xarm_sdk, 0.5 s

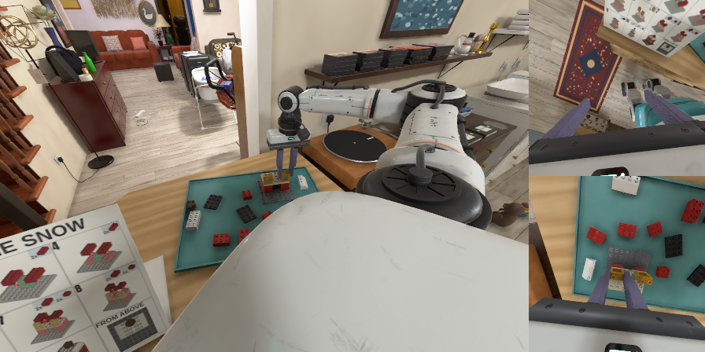R 314 -577 94, 0 0 -100, 74 67 0, 31. L 269 258 382, 0 0 -100, 0 -100 0, 128. Base. Head -60 40. Camera 112 -74 534, 38 -66 -65, -87 -50 0
right.set_servo_cartesian([313.8, -577.2, 94.3, -179.9, -0.3, 131.9])
right.set_gripper_position(203)
left.set_servo_cartesian([268.8, 258.3, 382.4, -180.0, 0.0, 0.0])
left.set_gripper_position(850)
base.move(0.0, 0.0, 0.0)
head.move(-60.2, 40.2)

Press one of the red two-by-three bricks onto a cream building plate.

right.set_servo_cartesian([314.2, -577.1, 98.9, -180.1, -0.2, 131.9])
right.set_gripper_position(303)
left.set_servo_cartesian([268.5, 258.7, 382.0, -180.0, 0.0, 0.0])
base.move(-0.2, 0.0, 0.0)
head.move(-60.1, 40.2)
